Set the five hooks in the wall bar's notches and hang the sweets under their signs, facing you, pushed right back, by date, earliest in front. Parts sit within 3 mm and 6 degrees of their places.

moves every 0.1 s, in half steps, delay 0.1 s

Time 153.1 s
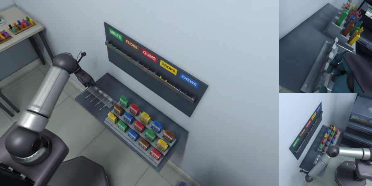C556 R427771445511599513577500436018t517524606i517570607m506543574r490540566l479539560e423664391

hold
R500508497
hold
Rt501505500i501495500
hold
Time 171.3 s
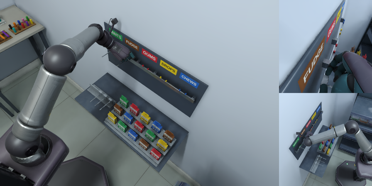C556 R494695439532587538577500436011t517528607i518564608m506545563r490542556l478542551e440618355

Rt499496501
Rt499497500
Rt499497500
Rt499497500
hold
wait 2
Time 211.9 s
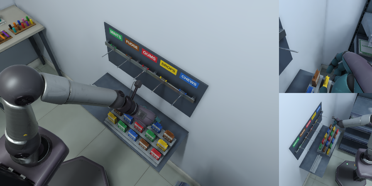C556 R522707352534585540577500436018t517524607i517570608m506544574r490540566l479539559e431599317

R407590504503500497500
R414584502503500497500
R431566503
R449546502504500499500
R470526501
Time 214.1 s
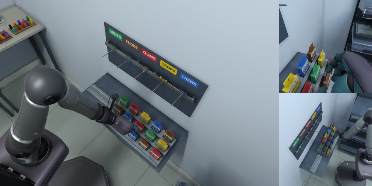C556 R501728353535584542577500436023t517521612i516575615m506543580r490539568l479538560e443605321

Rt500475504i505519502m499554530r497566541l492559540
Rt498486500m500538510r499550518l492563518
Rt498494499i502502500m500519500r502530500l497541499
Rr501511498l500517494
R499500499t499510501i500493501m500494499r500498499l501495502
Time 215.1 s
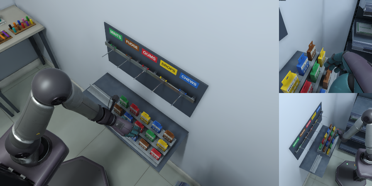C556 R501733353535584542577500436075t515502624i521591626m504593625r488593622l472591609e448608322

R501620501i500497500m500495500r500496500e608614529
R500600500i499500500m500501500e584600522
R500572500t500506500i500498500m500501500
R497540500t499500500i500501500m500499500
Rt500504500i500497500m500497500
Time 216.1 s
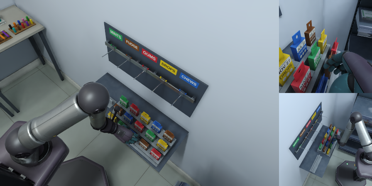C556 R501757353535584542577500436066t515507624i521588626m504588625r488588622l473590609e469631328

R503540503
R503550503t500505500i500496500m500495500r500496500l500493501
R500550503t500505500
R499542501i500496500m500495500r500496500l500494500
R499526499t500504500i500496500m500495500r500495500l500497500
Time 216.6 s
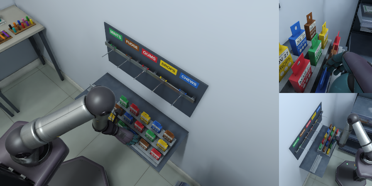C556 R502766354535584542577500436059t515510624i521584626m504584625r488585622l473584610e473639331

R499512499t500504500i500495500
Rt500504500i500498500m500499500r500494500l500498500
Rt500510499i500497499m500499499
Rt500515498i500494499m500498499
Rm500497499
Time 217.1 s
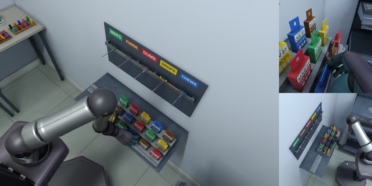C556 R502768354535584542577500436054t515513624i521582625m504582625r488578622l473580609e475642332

Rt500514499i500491500m500494500r500498500l500497500
Rm500493500
R499492499
R499480499m500494499
R499460499
R499438499t501512498i500493499m500495499
R499414499t501511498
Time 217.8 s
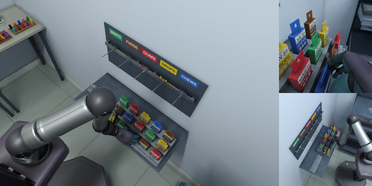C556 R502766354535584542577500436052t515514625i521581626m504581625r488576622l473577609e474640331

R499392499t501510499i500494499m500496499e433394470
R499376499e413382464
R499370499i500495500e396380464
R504368499e383386465
R514370500t501511499i500494500e378398465
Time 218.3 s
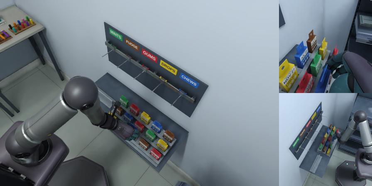C556 R502744354535584542577500436053t515513624i521581625m504581625r488576622l473577609e459618326

R535378499t501512499e389418465
R562394499i499493500
R588412499
R608428500m500495499
R616438500
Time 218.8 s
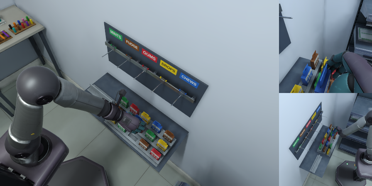C556 R511721354535584542577500436053t515513624i521581626m504581625r488576622l473577609e439602319

R620442499
R617446504
R610450514
R591458523
R564470527
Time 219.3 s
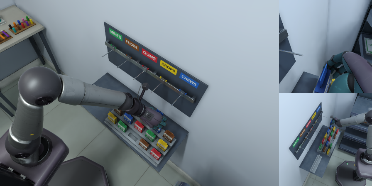C556 R535709355535584542577501436053t515513624i520581626m504581625r488576622l473577609e441604319

R536482523
R517492515
Rt499512499i500493499
hold
hold
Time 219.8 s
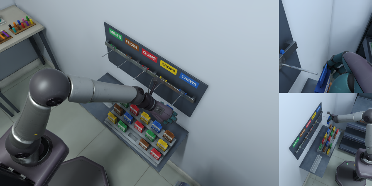C556 R544705360535584542577500436053t515513624i520581626m504581625r488576622l473577609e445606320

R497498497
hold
Rt501511499
hold
R496496498
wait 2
R497498497
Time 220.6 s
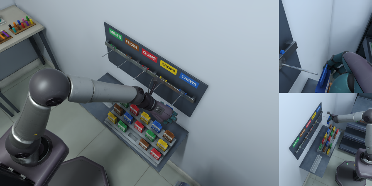C556 R544705360535584542577500436053t514513624i520581625m504581625r488576622l473577609e445606320

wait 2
R504500507
R514500517503498500500
R526502533
R537502545
R550504561501498499500
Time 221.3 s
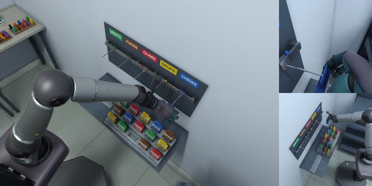C556 R547706363534583543577501436053t514513624i520581625m504581625r488576622l473577609e447607321

R558506572
R556506568
R547506555
R532504539
R521504527t502511499i500494500m500496500
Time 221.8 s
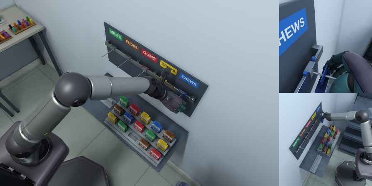C556 R558707376534583544578501437053t514513624i520581625m504581625r488576622l473577609e457616326

R511504517
hold
hold
hold
hold
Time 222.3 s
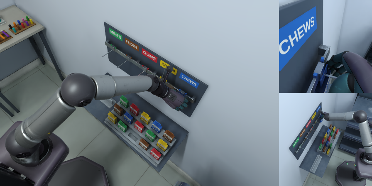C556 R560708379535583544578501437053t515513624i521581626m504581626r488576622l473577609e459619328

Rt500506500i500497500m500498500
Rt499500500i500499500m500499500
Rt500498500i500502500m500502500r500502500l500502500
Rt500496500i500504500m500504500r500505500l500505500
Rt500493500i500508500m500507500r500513500l500512500
Ri500506500r500511500l500509500
Rt500496500i500502500m500503500
Rt500499500r500502499l500502499
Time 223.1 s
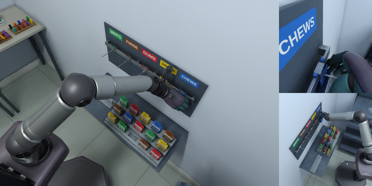C556 R560708379535583544578501437068t515505625i521589626m504588626r488588622l472588609e459619328

Rt500501500
hold
R494492494l500501500
R488480487500502500500
R475472471497502500500
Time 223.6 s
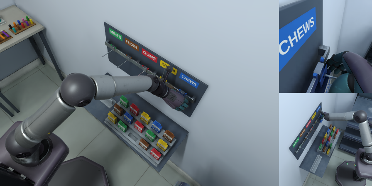C556 R560708379535583544578501437067t515506625i521588626m504588626r488589621l472591609e459619328

R460468455
R443472435
R428482416
R417500405
R412518405
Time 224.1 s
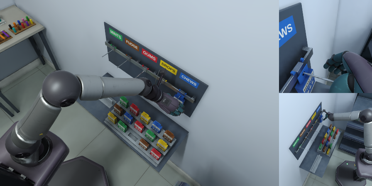C556 R551703367535583542577500436067t515506625i521588626m504588626r488589621l472590609e451611323

R417546427499500501500e462474486
R433580459e501502501
R452610490e542530515
R470628515
R482634525
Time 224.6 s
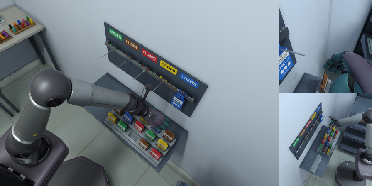C556 R537716356535584542577500436067t515506625i521588626m504588626r488589621l472591609e446607321

R490632524
R495616518
R498588510
R500556506
hold
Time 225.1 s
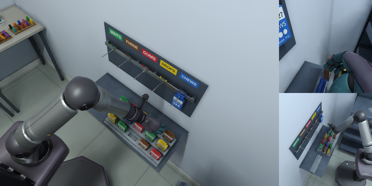C556 R535741361535584542577500436067t515506625i521588626m504588626r488589621l472590609e462621326

R497510500
hold
hold
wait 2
R500510500
R501522501
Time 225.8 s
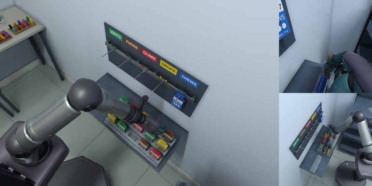C556 R535743361535584542577500436067t515506625i521588626m504588626r488589621l472590609e464624327

R503540503
R501550504t500504500i500496500m500495500r500495500l500494500e532544502
R501550501i500491500
R500540500m500495500r500495500l500495500
R499524499t500504500i500496500m500495500r500495500l500497500
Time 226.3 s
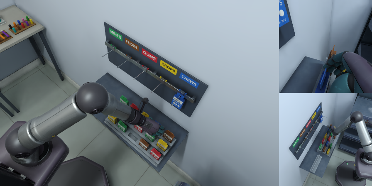C556 R536751362535584542577500436061t515508625i521584626m504585626r488585621l472585609e469631327

Ri500500499
Rt500504500
Ri500497499m500499499r500495500l500495500
Rt500508499i500493500m500497499
Rt500513499i500491500m500496499r500496500
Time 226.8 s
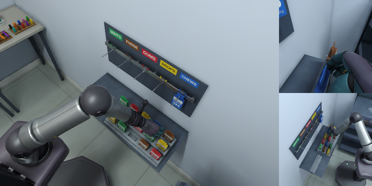C556 R536754362535584542577500436055t515511625i521581625m504581626r488580621l472581609e471633328

hold
Rt500514498i500490499m500494499r500497500l500497500
hold
Ri500489499m500494499
R500500500t500513499i500490499
Rt500511499i500492499m500495499
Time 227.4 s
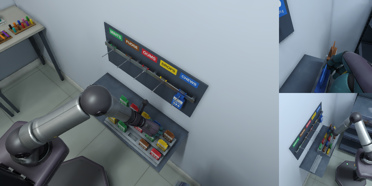C556 R536754362535584542577500436052t515512624i521580625m504580625r488574621l472575609e471633328

Rt500510499
R497500500t500509500i499494500m500496500
Rt500508500m500497500
R497500500
hold
R497494500t500508499i500494499
R497482500
R497462500
R497438497
R493416493
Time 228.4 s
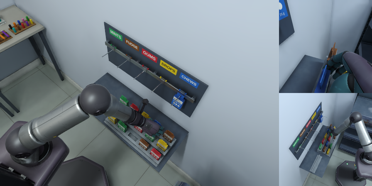C556 R536752362535584542577500436053t514511624i521579625m504580626r488574621l472575609e470631328

R493394490
R493380487
R496372484t502509500e418416478
R503372480e417424474
R512374475e421434473
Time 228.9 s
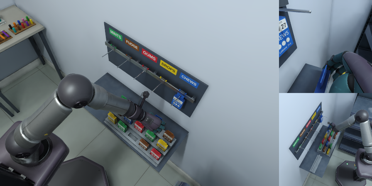C556 R535731360535584542577500436053t515511624i521579625m504580626r488574621l472575609e457616325

R523382478
R534396489
R540420504t500510499
R536448515
R525472518
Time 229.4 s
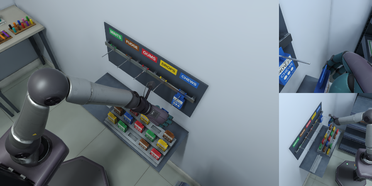C556 R541708357535584542577500436053t516511625i521579625m504580626r488574621l472575609e444606321

hold
R504494504
hold
Rt501508499
hold
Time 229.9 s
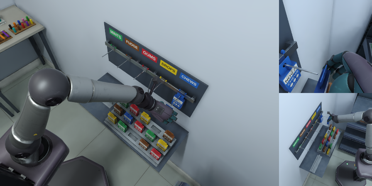C556 R544705360535584542577500436053t515511624i521580625m504580626r488574621l472575609e445606320

R499500499
R506500506t500508500
R511500514
R521502525
R529502533499500501500
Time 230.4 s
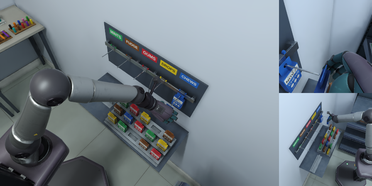C556 R545705361535584542577500436053t516511624i521579625m504580626r488574621l472575609e446607321

R540504545t500510499
R547504555
R543504553
R534504542
R523504530500500500500
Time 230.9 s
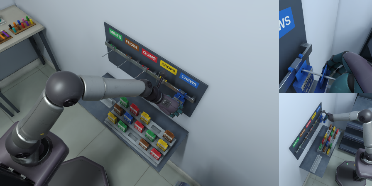C556 R553706370534585541577500436053t515511624i521579625m504580626r488574621l472575609e453613324

R517504520
R508502512t501508500
R503500506
hold
hold
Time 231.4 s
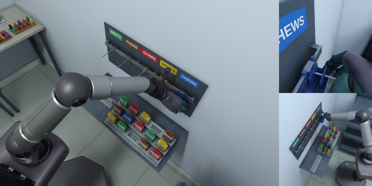C556 R557707375534585541577500436053t515511624i521579625m504580626r488574621l472575609e457616326

Rt500510499i500494500
Rt500511499
Rt500505500i500497500m500498500
Rt500499500i500500499m500499500
Rt500497500i500502500m500502500r500502500l500502500
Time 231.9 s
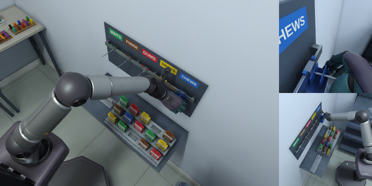C556 R557707375534585541577500436053t515511624i521580626m504580626r488574621l472575609e457616326

Rt500496500i500504500m500504500r500505500l500505500
Rt500494500i500508500m500509500r500513500l500513500
Rt500496500i500506500m500507500r500513500l500513500
Rt500498500m500504500
Rt500501500
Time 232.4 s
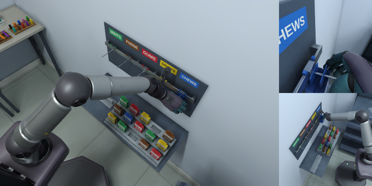C556 R557707375534585541577500436067t515505625i521587625m504588626r488585622l472587609e457616326

hold
hold
R494494494
R488484487
R477474473501500499500
R464466460503500497500
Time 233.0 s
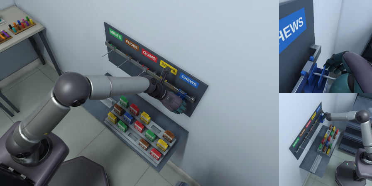C556 R556706374534585541577500436067t515506624i521588625m504588626r488588621l472590609e456616326

R448472439
R433482421
R413500417
R395516431
R386532462
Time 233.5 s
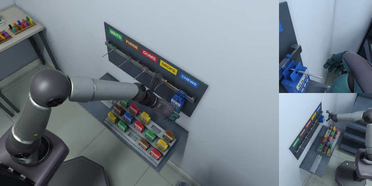C556 R544703360535584542577500436067t515506625i521588625m504588626r488588621l472590609e445606320

R384546500
R386554531
R390558547
R391558554
R390560555e509512533
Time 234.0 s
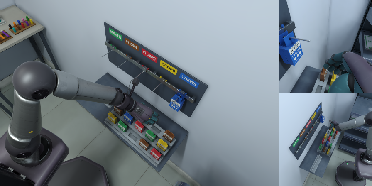C556 R521713363535584542577500436067t515506625i521588625m504588626r488588621l472590609e437602323

R393562556
R396566553
R407578550
R420594543
R441608534
